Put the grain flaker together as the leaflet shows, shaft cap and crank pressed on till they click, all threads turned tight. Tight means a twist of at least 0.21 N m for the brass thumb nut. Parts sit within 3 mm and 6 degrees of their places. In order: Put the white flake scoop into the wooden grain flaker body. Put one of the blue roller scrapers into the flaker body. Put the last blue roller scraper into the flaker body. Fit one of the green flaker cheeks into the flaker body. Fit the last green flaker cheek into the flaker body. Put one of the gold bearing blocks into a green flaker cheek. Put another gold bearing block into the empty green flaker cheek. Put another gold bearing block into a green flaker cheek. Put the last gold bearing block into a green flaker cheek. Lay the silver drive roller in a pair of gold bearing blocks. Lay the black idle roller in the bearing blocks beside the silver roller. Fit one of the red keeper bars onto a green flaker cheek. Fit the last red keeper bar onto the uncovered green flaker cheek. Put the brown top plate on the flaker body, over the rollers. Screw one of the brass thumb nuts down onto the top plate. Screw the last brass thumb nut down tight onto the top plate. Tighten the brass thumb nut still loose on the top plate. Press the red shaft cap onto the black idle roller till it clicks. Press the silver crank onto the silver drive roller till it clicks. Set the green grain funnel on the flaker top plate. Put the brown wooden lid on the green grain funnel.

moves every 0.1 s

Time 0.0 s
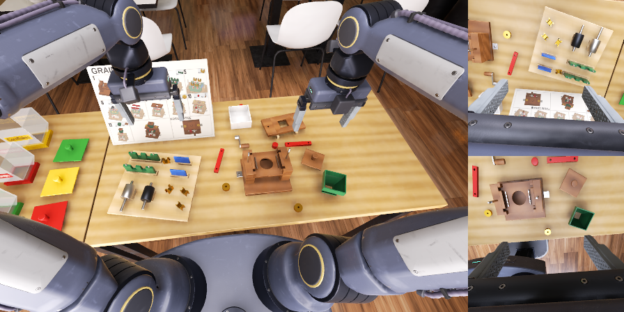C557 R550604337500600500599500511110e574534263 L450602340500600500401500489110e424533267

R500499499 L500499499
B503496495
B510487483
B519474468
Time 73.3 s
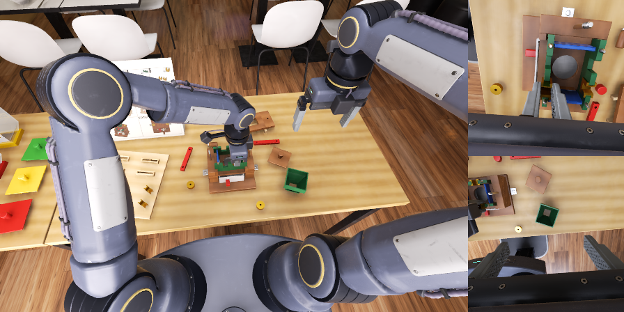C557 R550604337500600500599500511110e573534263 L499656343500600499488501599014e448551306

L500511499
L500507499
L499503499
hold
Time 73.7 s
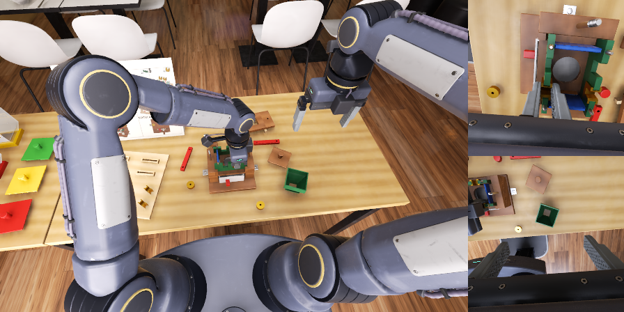C557 R550604337500600500599500511110e573534263 L500660342500600499488501599014e449553308

hold
L499500499500500500511
hold
hold
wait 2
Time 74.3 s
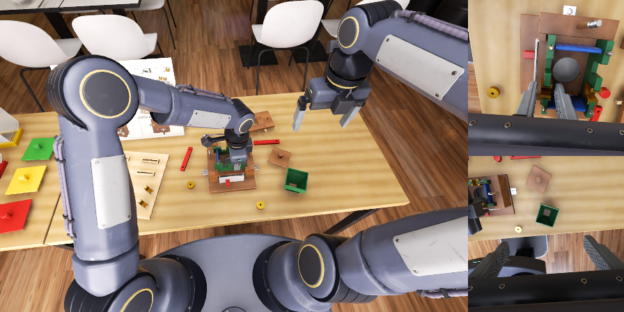C557 R550604337500600500599500511110e573534263 L499660342500600499488501599025e449553308

hold
L500495499
L500487499
L495477498501502500504
L486467497501504500500
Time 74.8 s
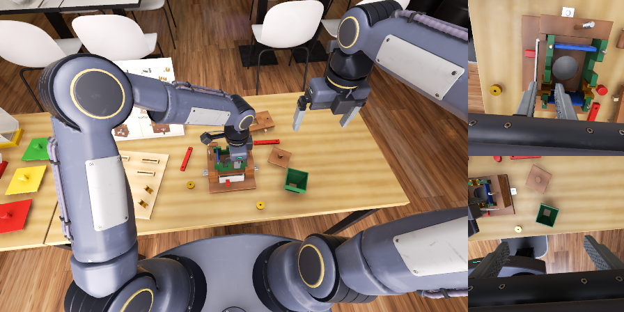C557 R550604337500600500599500511110e573534263 L499655342500600500490500599025e447550305

L474473494500506500500
L460490492500510500500
L452507490500513500500
L450513489500513500500
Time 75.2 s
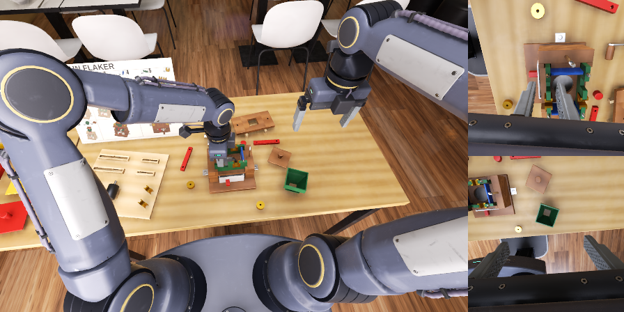C557 R550604337500600500599500511110e573534263 L484650340500600500503500600029e435546299

L451514490500513500500
L451515490500513500500
L451515490500513500500
L450515490500513500500
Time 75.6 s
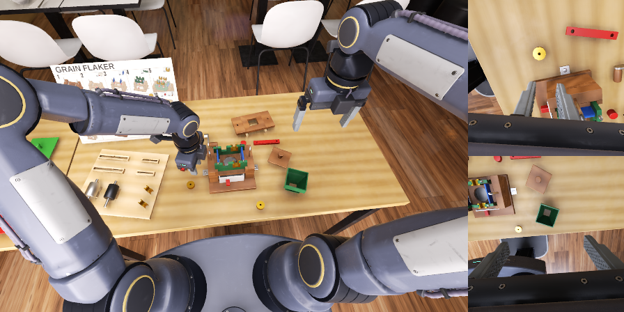C557 R550604337500600500599500511110e574534263 L463656336500600500522500598029e422545294

L452515490500513500500
L452515490500513501500
L451515490500513501500
L452514490500512500500
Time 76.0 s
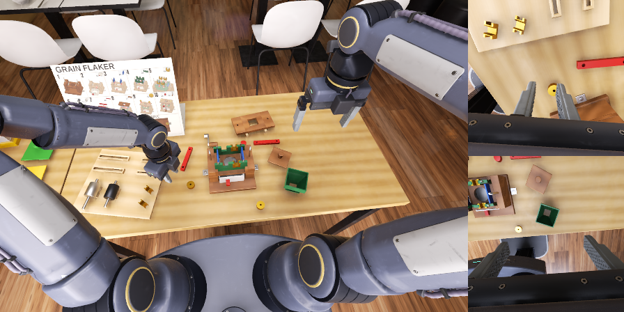C557 R550604337500600500599500511110e574534263 L443663332500600500540500592029e412546289

L452515490500512500500
L453515490500513500500
L460516492500511501500
L476518495501507501500
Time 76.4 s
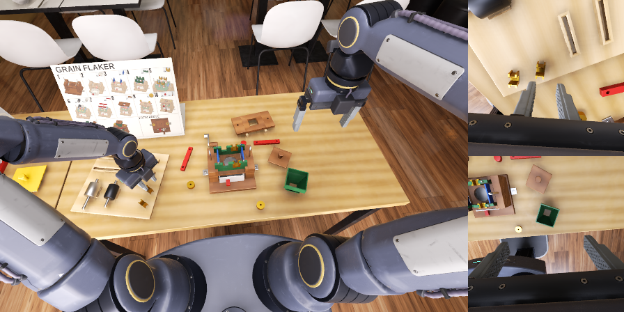C557 R550604337500600500599500511110e574534264 L424670328501600500555500583029e403549285

L488516497
L496508498500501500500
hold
hold
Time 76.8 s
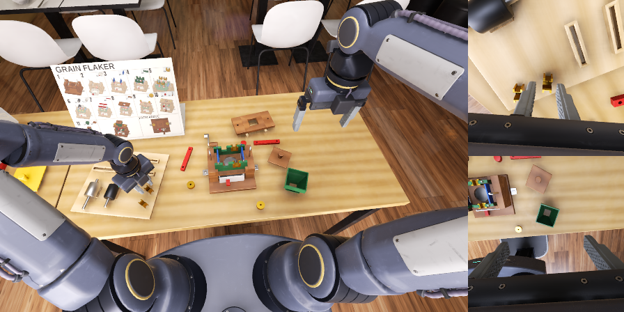C557 R550604337500600500599500511110e574534263 L421674328500600500558500582029e401551287

hold
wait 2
L501500500
hold
hold
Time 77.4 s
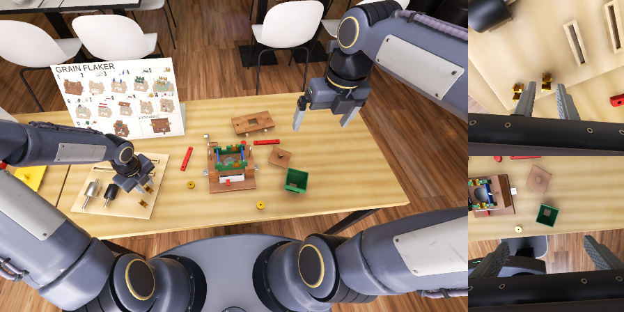C557 R550604337500600500599500511110e574534263 L421674328500600500558500582029e402551287

L500499499
hold
L500500499
L501507499
L502514499
L501514499
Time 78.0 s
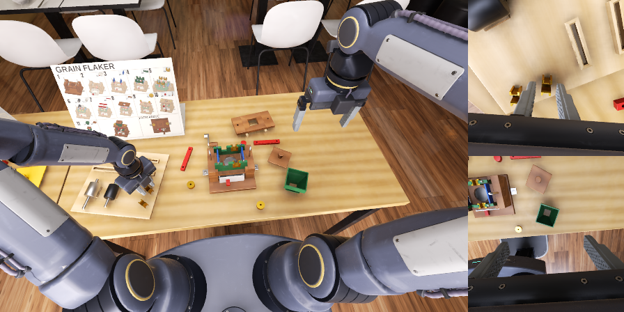C557 R550604337500600500599500511110e574534263 L422678328500600500558500582029e402553290

L501510499
L500505499
hold
hold
L501500499500500500471
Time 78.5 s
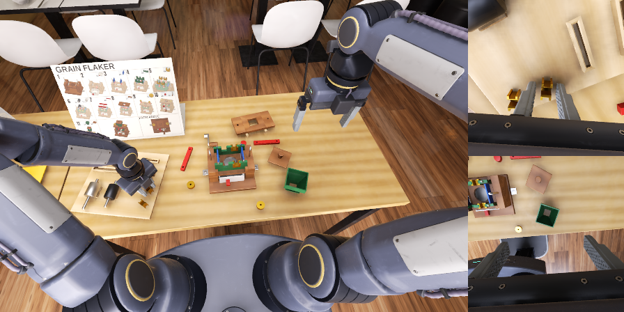C557 R550604337500600500599500511110e574534263 L422680328500600500558500582029e402555292

hold
hold
L500499499
hold
hold
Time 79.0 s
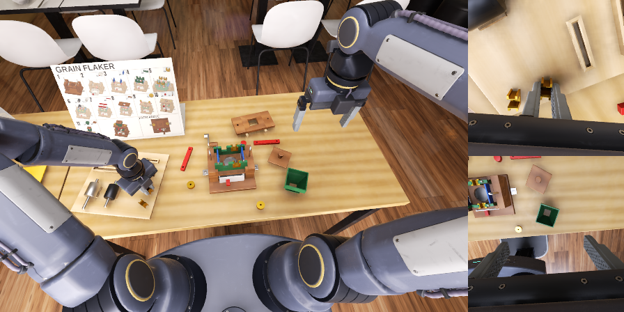C557 R550604337500600500599500511110e574534263 L422680328500600500558500582014e402555292

hold
hold
L502487502500499500500
L506475505500498500500
L516471512500494500500
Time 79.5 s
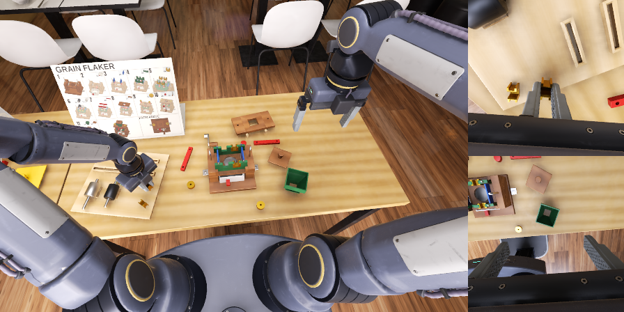C557 R550604337500600500599500511110e574534263 L423674329500600500556500583014e402552289

L526475520500491500500
L534478527500488500500
L539480531500487500500
L541482530500486500500
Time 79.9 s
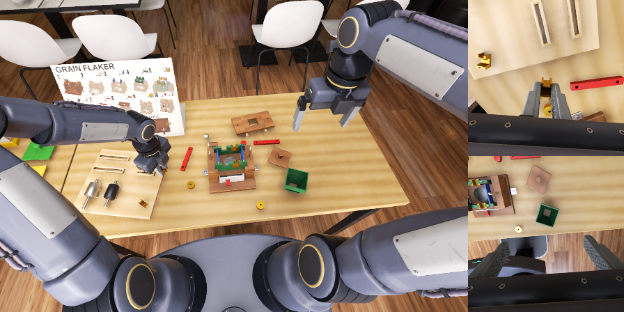C557 R550604337500600500599500511110e574534263 L436666339500600500543500590014e409550293

L542481528500486500500
L544481524501486500500
L545481521501486500500e522503515
L546481518500485500500e523503514
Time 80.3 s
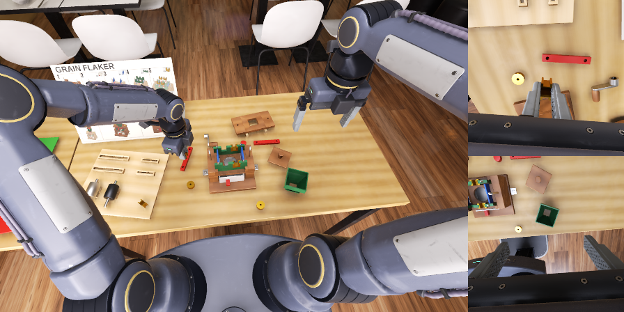C557 R550604337500600500599500511110e574533263 L457657351500600500520500598014e419551300

L547481514500485499500
L550481511500486499500
L550482508500486500500
L548485507500487500500
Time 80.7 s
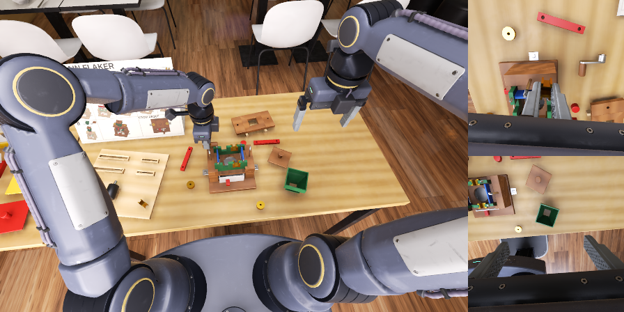C557 R550604337500600500599500511110e574534263 L477649356500600500499500600014e431551305

L545489506501488500500
L531503504501491499500
L515515502
L504513501500498500500
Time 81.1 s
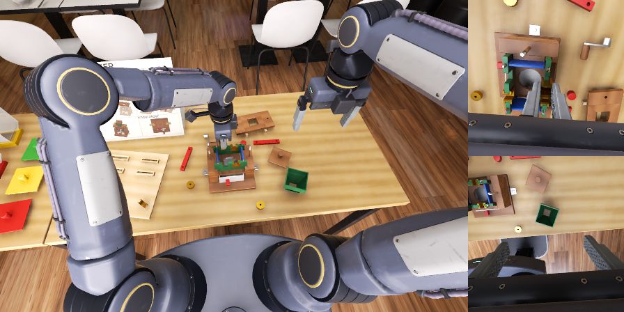C557 R550604337500600500599500511110e573534263 L488652358500600500489500599014e440554309

L501504500
hold
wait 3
L499499499
L498499499
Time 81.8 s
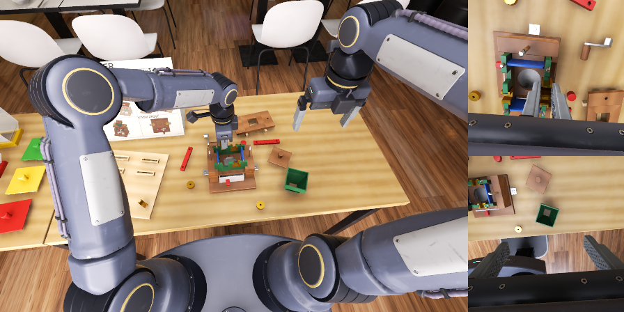C557 R550604337500600500599500511110e573534263 L489652358500600500488500599014e441554309

hold
hold
hold
L500502499500501499500
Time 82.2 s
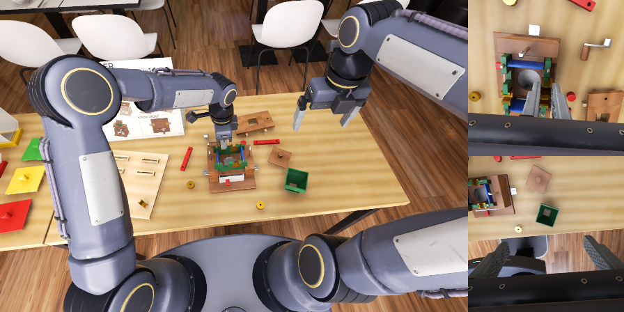C557 R550604337500600500599500511110e573534263 L488652358500600500488500599014e441554309

L500506499
L499508499
L499509499
L499510499
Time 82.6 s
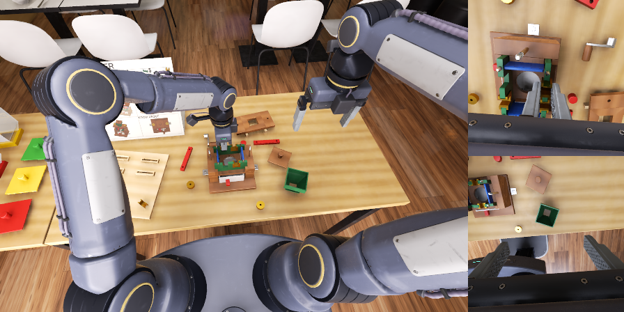C557 R550604337500600500599500511110e573534263 L488655358501600500489500599014e441555310

L499511499
L499510499
L500507499
hold
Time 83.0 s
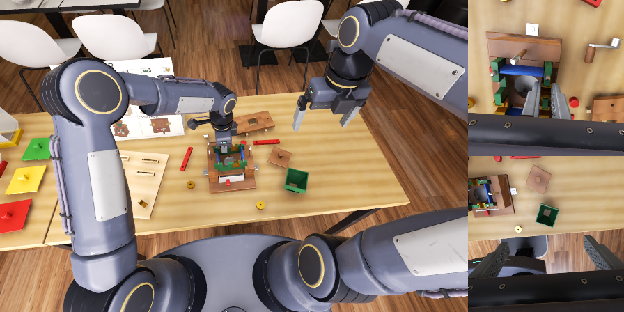C557 R550604337500600500599500511110e573534263 L488660358501600500489500599014e442557312

hold
L499501499500500500511
hold
hold
hold
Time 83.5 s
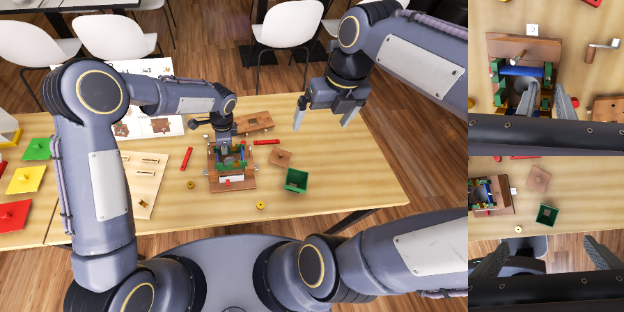C557 R550604337500600500599500511110e573534263 L488660358501600500489500599025e442557312

L500496499
L500482499
L499466499500500500504
L493456495500502500500
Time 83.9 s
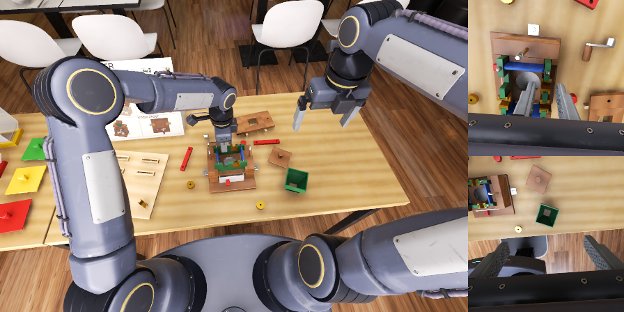C557 R550604337500600500599500511110e573534263 L488653358501600500489500599029e441554309

L485456490500504500500
L472475482500508500500
L461497475500511500500
L457514472500512500500
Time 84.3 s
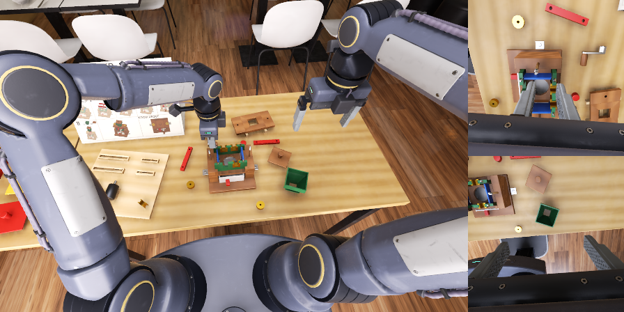C557 R550604337500600500599500511110e573534263 L480642353501600500497500600029e431547300

L457520473500512500500
L458522473500512500500
L457522473500512500500
L458522473500512500500
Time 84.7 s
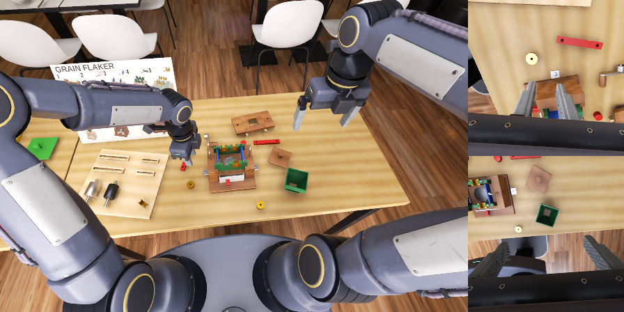C557 R550604337500600500599500511110e574534263 L460652340501600500517500599029e420545292

L458522473500512500500
L458522473500512500500
L459521473500512501500
L459522473500512501500
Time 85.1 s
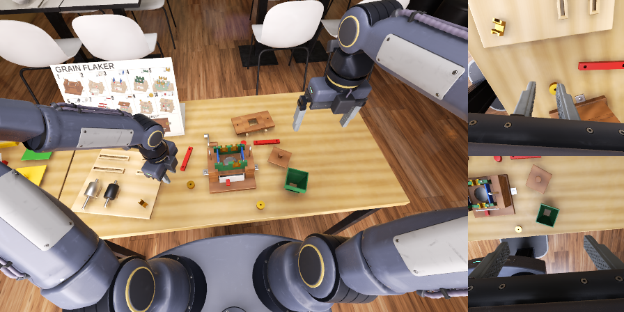C557 R550604337500600500599500511110e574534263 L443661329501600500534500594029e412545286

L458522473500512500500
L460521475500511500500
L461521475500511500500
L468516479500509500500
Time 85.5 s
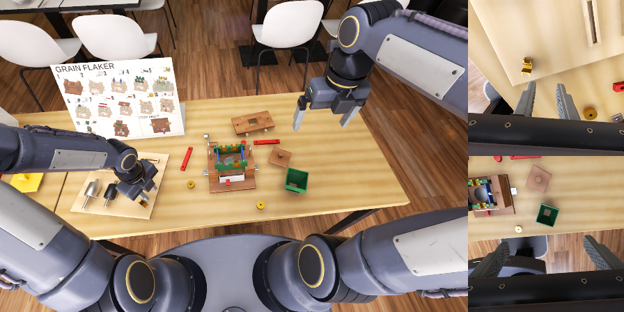C557 R550604337500600500599500511110e574534263 L426671319501600500550499587029e405546281

L476512484500507501500
L488506492
L496502496
L500499499500500500500
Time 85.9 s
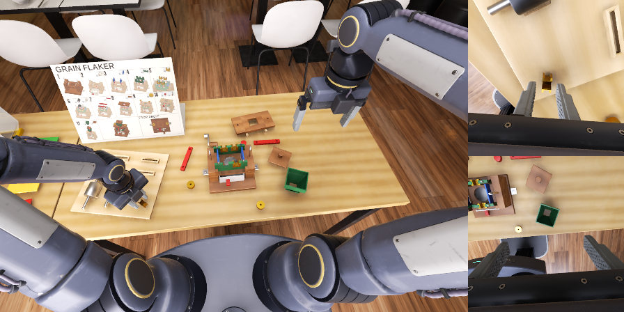C557 R550604337500600500599500511110e574534264 L419674315501600500555500583029e402547280

hold
hold
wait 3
L501500500
hold
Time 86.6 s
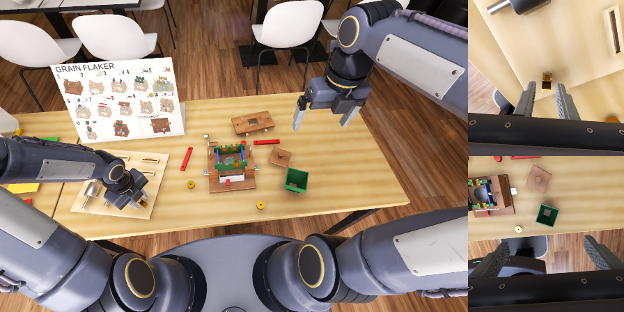C557 R550604337500600500599500511110e574534264 L419674315501600500555500583029e402547280

hold
hold
L500507499
L501514499
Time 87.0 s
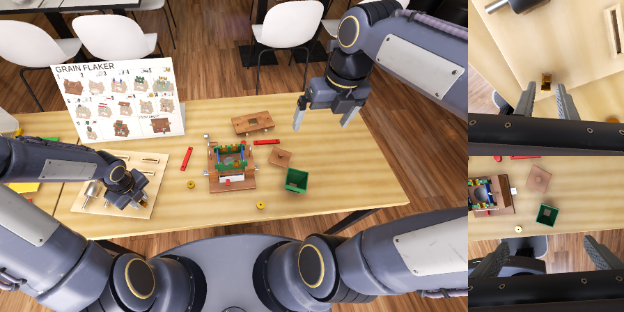C557 R550604337500600500599500511110e574534264 L419676315501600500555500583029e402548281

L501515499
L500510499
L500505499
hold
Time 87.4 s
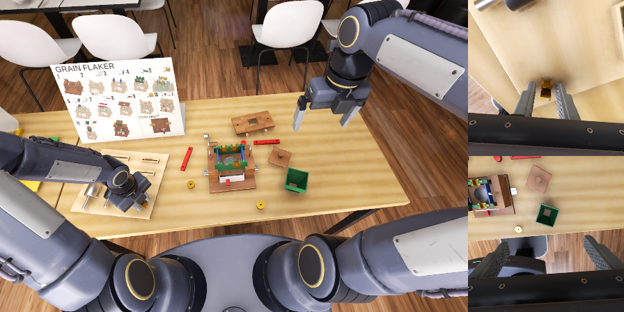C557 R550604337500600500599500511110e574534263 L420680315501600500555500583029e402551286

hold
L500499499500500501471
hold
hold
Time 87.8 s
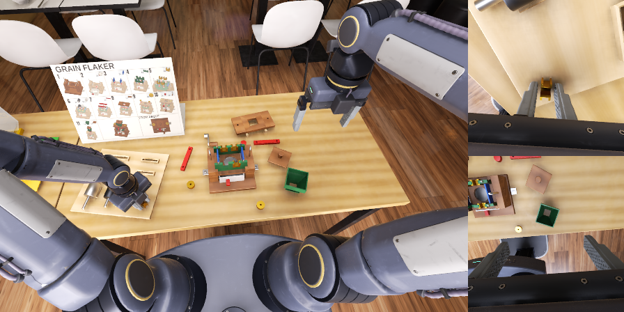C557 R550604337500600500599500511110e574534263 L420680315500600500555500583017e402551286

hold
hold
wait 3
L503487500500499500500
L508475502500497500500
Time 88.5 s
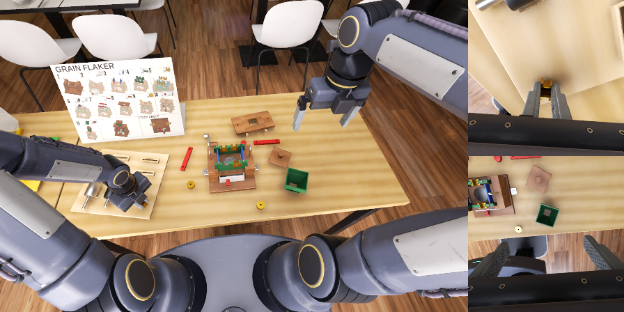C557 R550604337500600500599500511110e574534263 L420680315500600500555500583014e402549285

L520472506500494500500
L532475511500491500500
L541478516500489500500
L546480517500488499500
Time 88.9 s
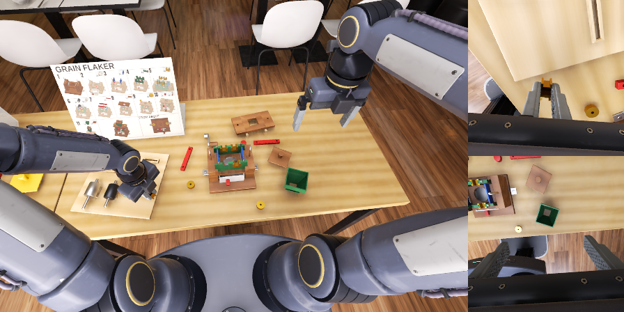C557 R550604337500600500599500511110e574534264 L431668319499600500544500590014e408545282

L549481517500487499500
L548482517500486500500
L548482518500486500500
L549481518500486500500
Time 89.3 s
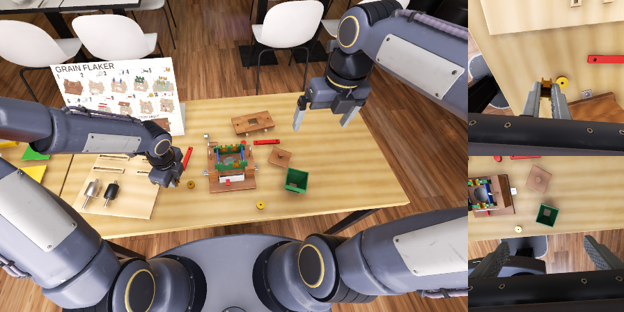C557 R550604337500600500599500511110e574534263 L452660327500600499526501597014e417543288

L548481517500487500500
L548481517501487499500
L549481517501486499500
L547482517500486500500
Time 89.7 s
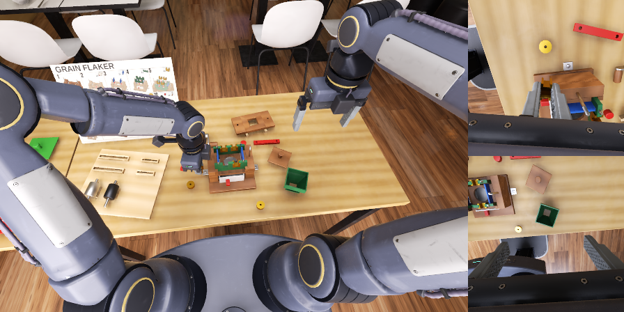C557 R550604337500600500599500511110e574534263 L472652335500600500506500600014e427544294

L547484517500487500500
L541490515500489500500
L528503509500492500500
L515515505
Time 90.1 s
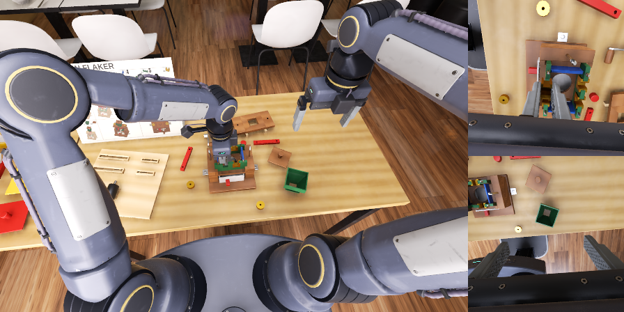C557 R550604337500600500599500511110e573534263 L489649341499600499490501600014e439546300

L505514502501498499500
hold
hold
hold
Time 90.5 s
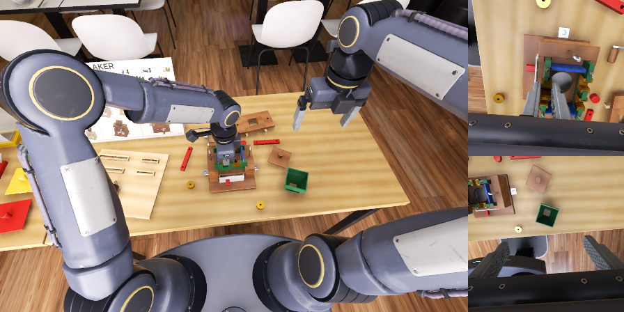C557 R550604337500600500599500511110e573534263 L490652341500600500488500599014e441548302

hold
hold
hold
L499499498
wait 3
L499502500
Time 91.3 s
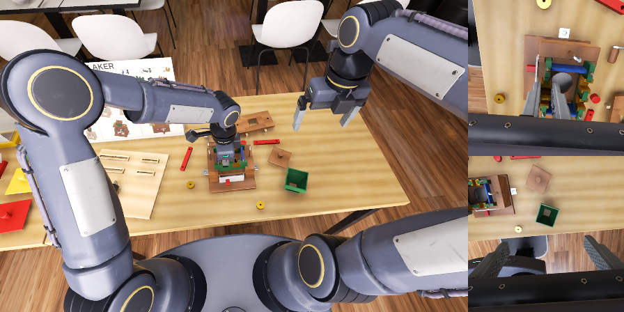C557 R550604337500600500599500511110e573534263 L490652341500600500488500599014e440547302

L499505501500501500500
L499508500
L499509499
L499510499
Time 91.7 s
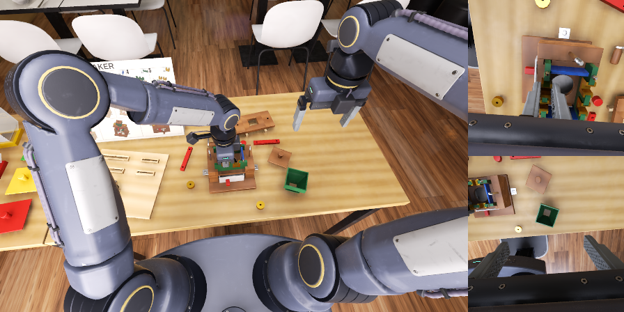C557 R550604337500600500599500511110e573534263 L490656341500600500489500599014e441549304

L499510499
L500509499
L500507499
hold
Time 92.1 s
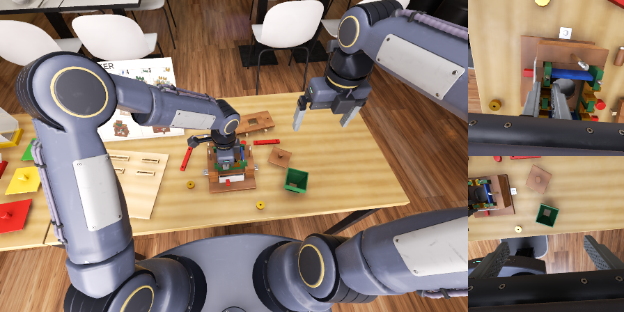C557 R550604337500600500599500511110e573534263 L490659342500600500489500599014e442550305

hold
L499501499500500500511
hold
hold
hold
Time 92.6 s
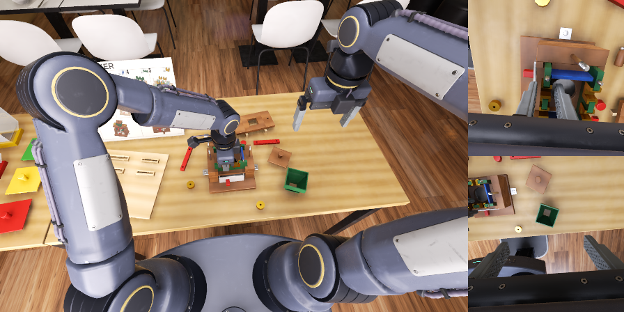C557 R550604337500600500599500511110e573534263 L490660342500600500489500599025e442551306

L500498499
L500491499
L499482499
L493469499
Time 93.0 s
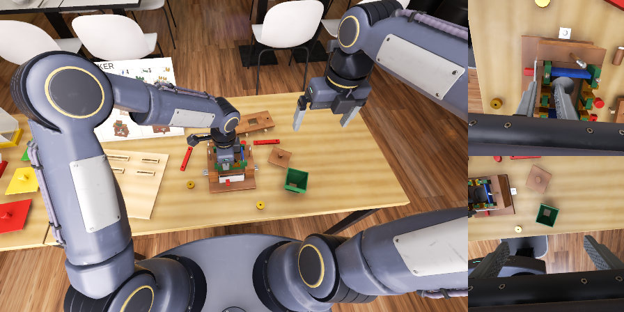C557 R550604337500600500599500511110e573534263 L490656341500600500489500599025e441549304

L485461498500501500539
L469468496
L455484493500502500500
L447500492500503500500
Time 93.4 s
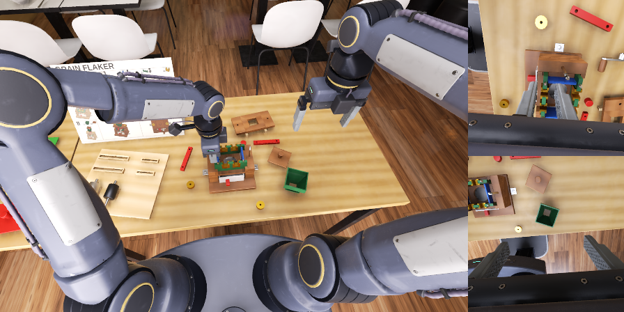C557 R550604337500600500599500511110e573534263 L478645340500600500491500600026e431543294

L447508492500503500500
L446512492500503500500
L448512493500503500500
L448512493500502501500
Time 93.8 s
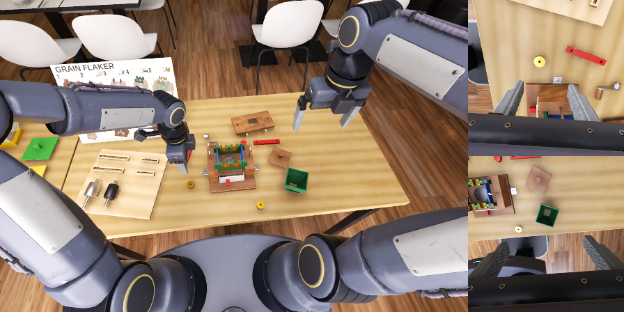C557 R550604337500600500599500511110e574534263 L456649337501600500495500600064e420542287

L448511492500502501500
L447511492500503500500
L447511493500503500500
L447512492500503500500
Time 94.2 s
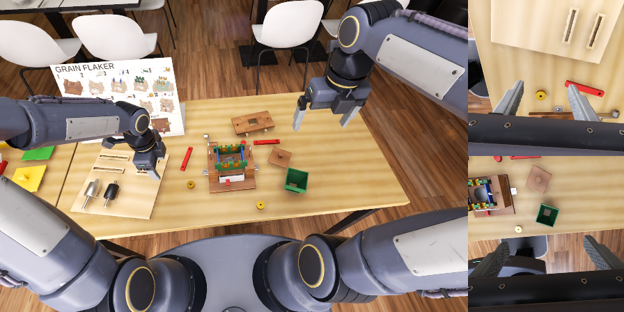C557 R550604337500600500599500511110e574534263 L437653335501600500499500600064e412542281

L447512492
L448511492500502501500
L448511493500503501500
L447512493500503500500
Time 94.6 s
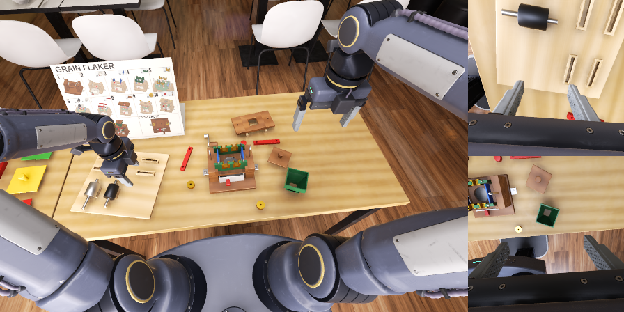C557 R550604337500600500599500511110e574534263 L415658332500600500502500600064e405544278

L448512493500503500500
L447512492500503501500
L448511493501503501500
L448511493
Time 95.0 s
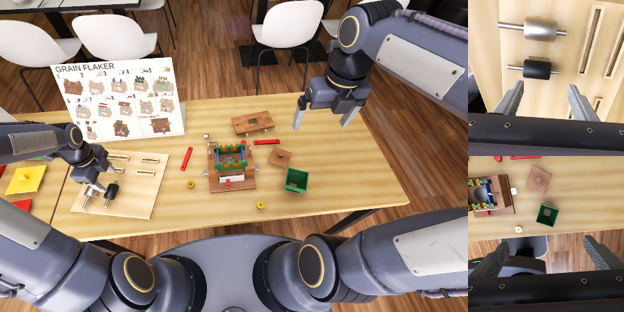C557 R550604337500600500599500511110e574534263 L390664329500600500507500600064e398548276

L452511493500502500500
L462512494
L474512496500502500500
L486508498
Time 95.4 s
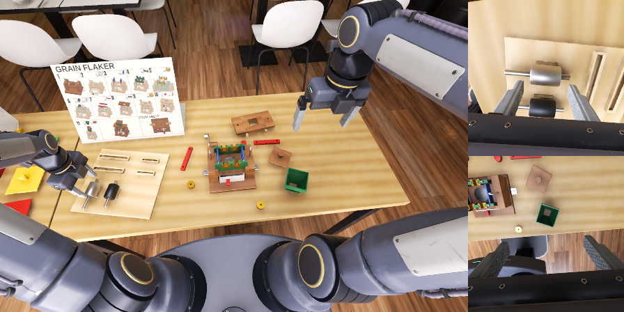C557 R550604337500600500599500511110e574534263 L374670327501600500510500600064e391554276

hold
hold
hold
hold
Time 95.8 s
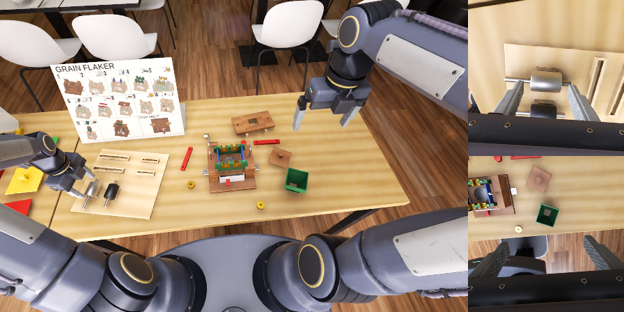C557 R550604337500600500599500511110e574534263 L372671327501600500510500599064e390555276

hold
L502499499
hold
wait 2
L501503500500499501500
